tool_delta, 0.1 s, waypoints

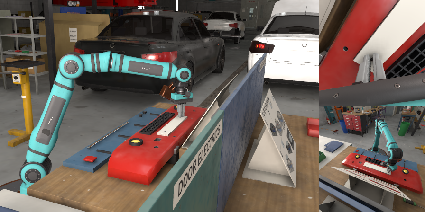R 125 534 1659, 0 100 0, -87 0 -49, 8. Camera 619, 1 28 96, 100 -2 0

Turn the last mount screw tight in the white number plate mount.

R500499499500500603492
